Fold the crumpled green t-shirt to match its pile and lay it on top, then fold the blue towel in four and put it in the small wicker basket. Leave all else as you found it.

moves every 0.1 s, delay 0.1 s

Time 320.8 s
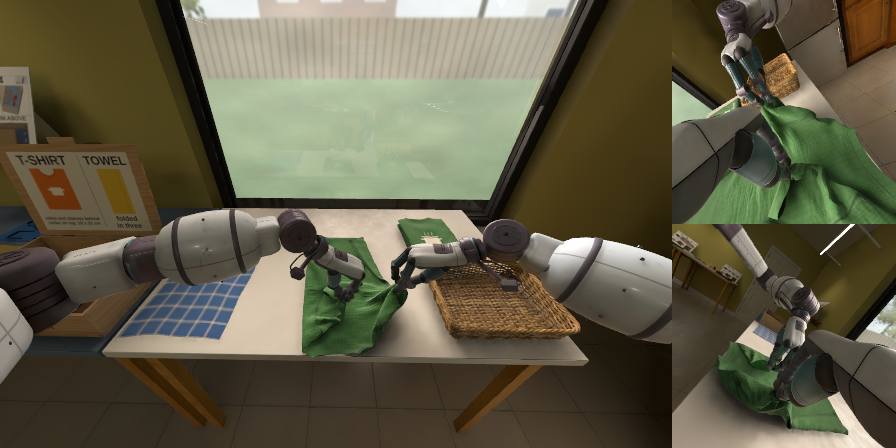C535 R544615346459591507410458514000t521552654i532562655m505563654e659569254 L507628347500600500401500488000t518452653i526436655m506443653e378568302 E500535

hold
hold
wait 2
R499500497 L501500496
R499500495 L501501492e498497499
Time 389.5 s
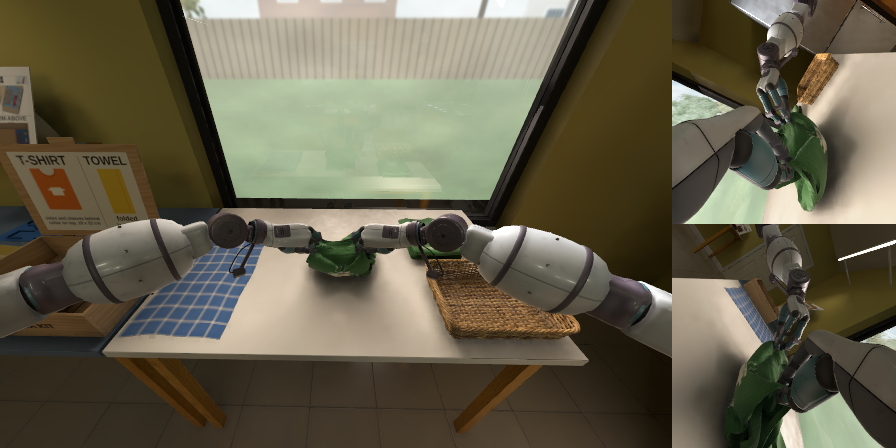C535 R520612376471579553407463503000t519546654i528565655m506562654e645577275 L481611377531580552407537499000t522455654i529435655m506438653e355569278 E500535

R500515479 L500514479
R500514479499500500500 L500513479499500500500
R499514478 L500514478
R500513479499500500500 L499513479499500500500
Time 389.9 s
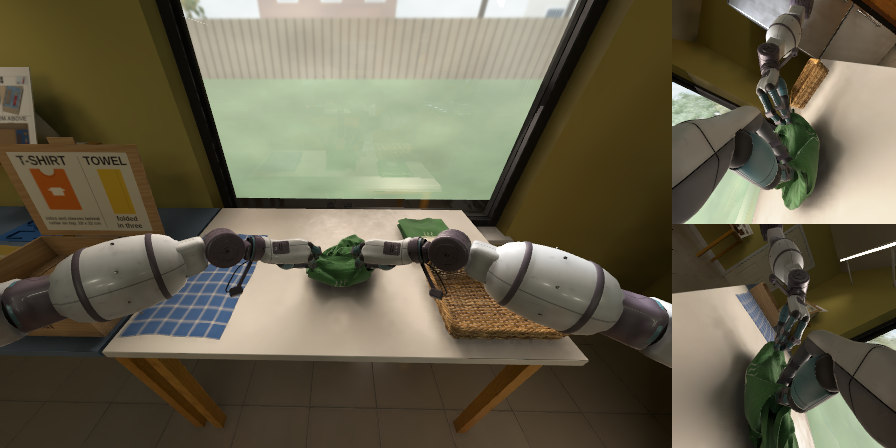C535 R520619366471580551407463504000t519546654i528565655m506562654e649578268 L480618366531580551407537498000t522455654i529435655m506438653e351569273 E500535

R500513479 L500514479
R499513479498500500500 L500514479498501500500
R499512479498500500500e506499491 L499512479
R500513478498500500500 L500512478498500500500
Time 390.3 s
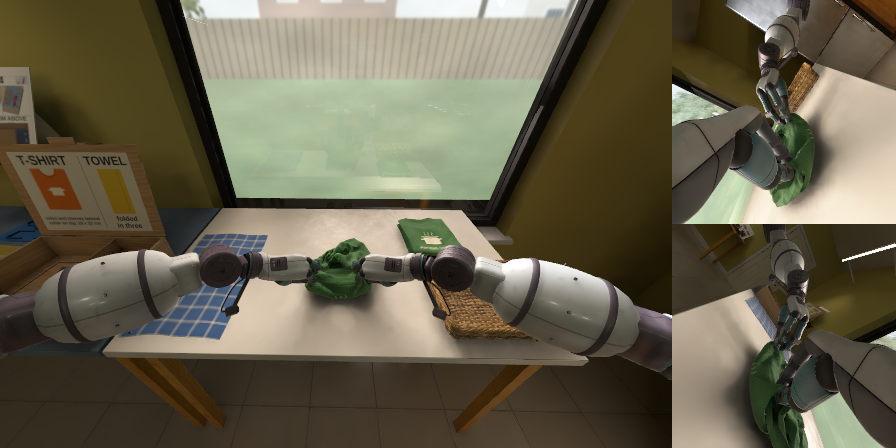C535 R520624358471581550407463505000t519546654i528565655m506562654e651579265 L480623358531581549407537498000t522455654i529435655m506438653e349570269 E500535

R500512478498499500500 L500513478497500500500e495499492
R499512478498499500500 L500512478
R500512480498500500500 L499511480498500500500
R499510483498500500500 L500510483498500500500
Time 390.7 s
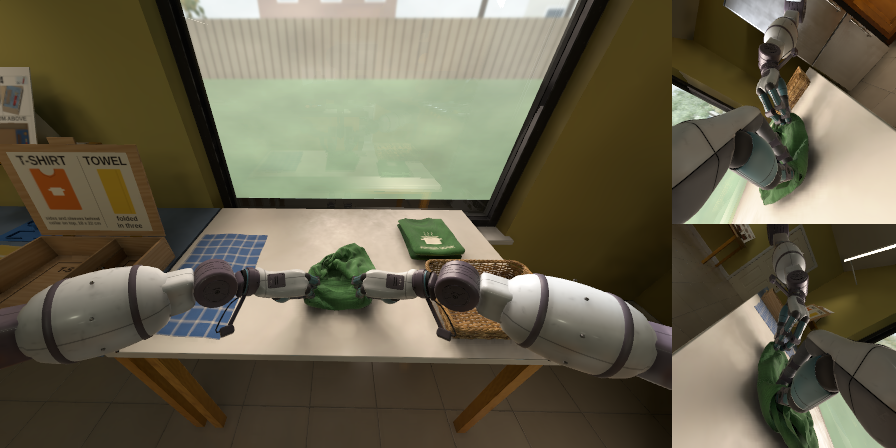C535 R520630347470583548407464506000t519546654i528565655m506562654e653580259 L480629348531583546407537497000t521455654i529435655m506438653e346571264 E500535

R499506488498500500500 L500507488
R500504493 L500504493
hold
hold
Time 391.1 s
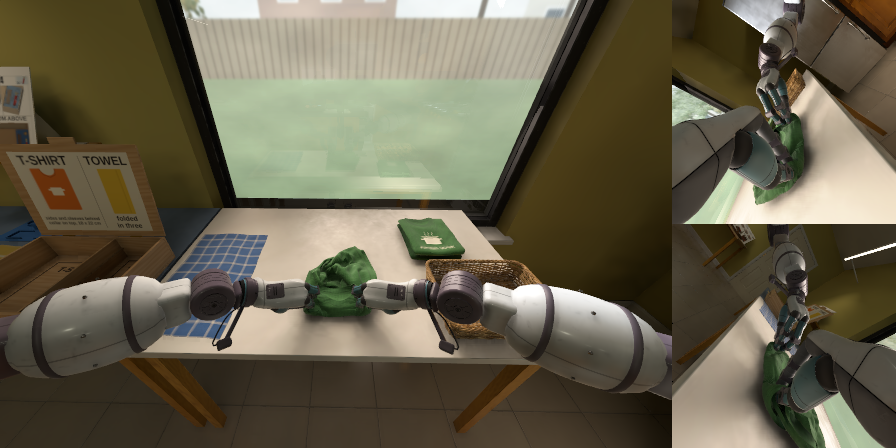C535 R520632343470584546407464506000t519546654i528565655m506562654e654580257 L480631344531583546407537497000t521455654i529435655m506438653e345572262 E500535

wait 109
Rt505529489
Rt504520492i501489495m500498497
Rt503501497i502506499m500512499
Rt502486500i502518500m500518500
Rt502482500i501517500m500516500
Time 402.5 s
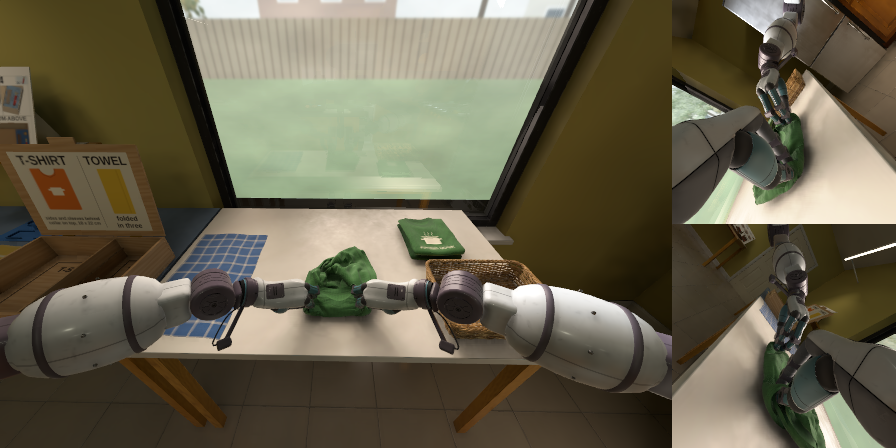C535 R520632344470584546407464506001t520547652i529569654m506568653e654580257 L480631344531583546407537497000t521455654i529435655m506438653e345571262 E500535

Rt501482501i501517500m500515501
Rt500492500i500507500m500508501
Rt500499500
hold
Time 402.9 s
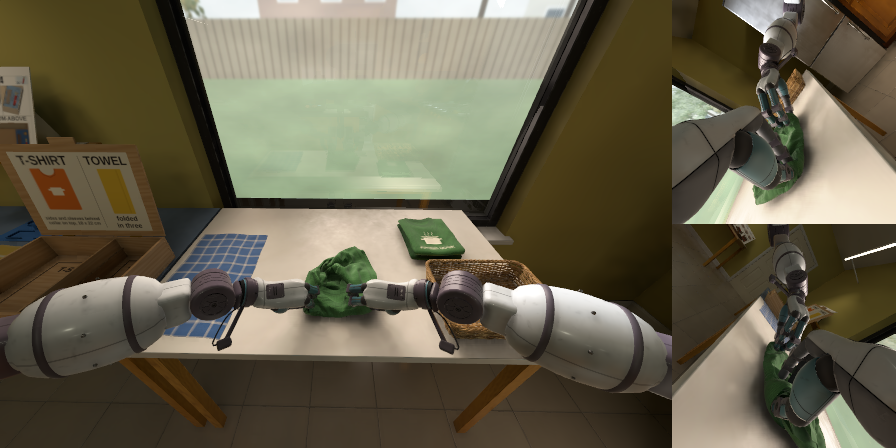C535 R520632343470584546407464506037t521529653i530586655m506586655e654580257 L480631344531583546407537497000t521455654i529435655m506438653e345571262 E500535

Ri500499500
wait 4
R504500500t500499500i500501500m500501500
R509498500t500495500i500505500m500505500
R514496500
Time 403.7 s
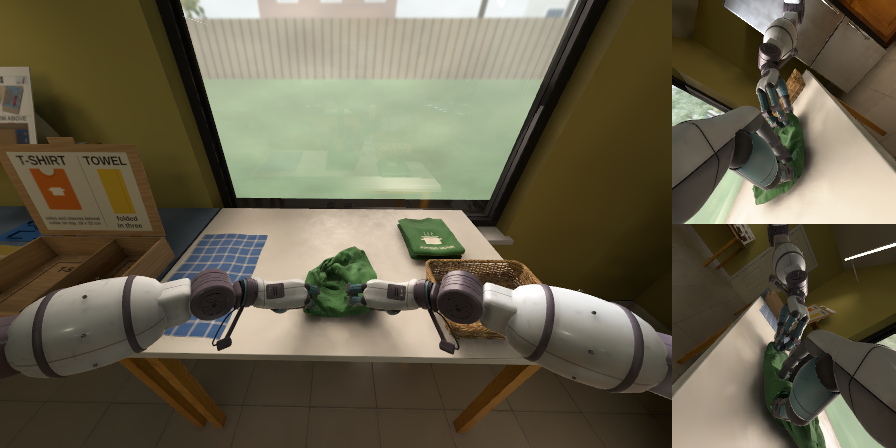C535 R521632343470584546407464506036t521530653i530586655m506586655e655579256 L480631344531583546407537497000t521455654i529435655m506438653e345571262 E500535

R517494500
R519490501498500499500
R519487503495501498500
R518484507492501498500
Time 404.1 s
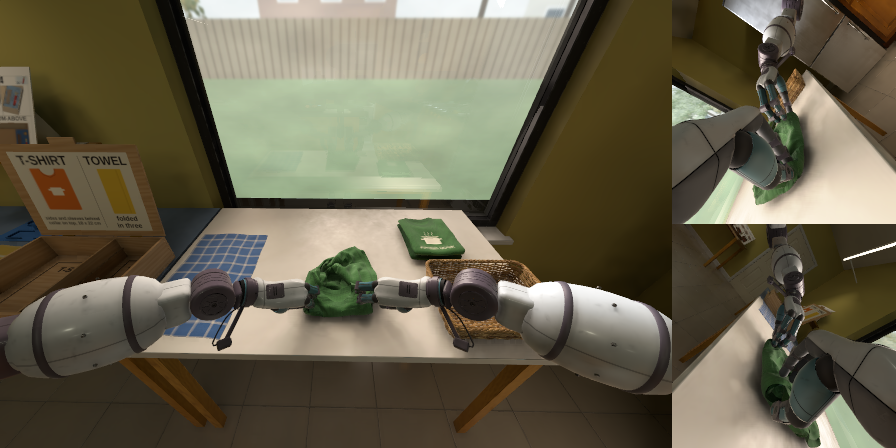C535 R528629344471584546407464507045t521525653i530590655m506591655e658575253 L480631344531583546407537497000t521455654i529435655m506438653e345571262 E500535

R517482512491501497500
R513483517491502496500
R509485523490503496500e493492520
R506487533489503496500e486496530
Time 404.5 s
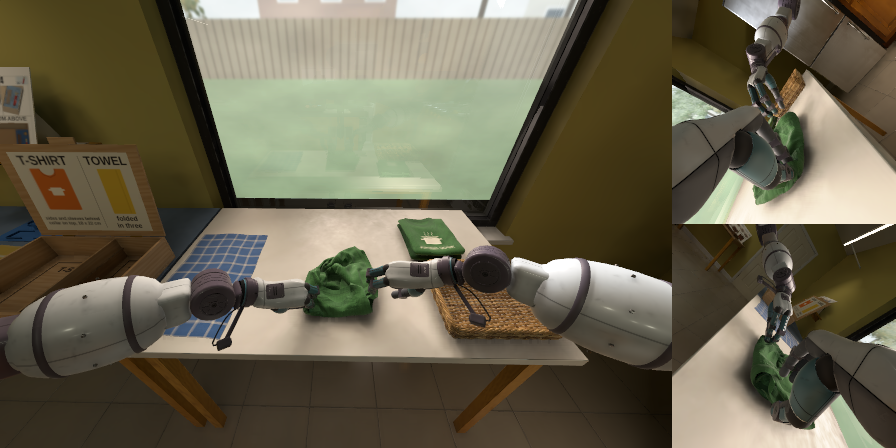C535 R535622349476591534406470514045t521525653i530590655m506591655e658569258 L480631344531583546407537497000t521455654i529435655m506438653e345572262 E500535

R505488543489503496500e481499536
R503492546489503496500e477501539
R501495546490503496500e475500539
R500498544492503496500e474501537
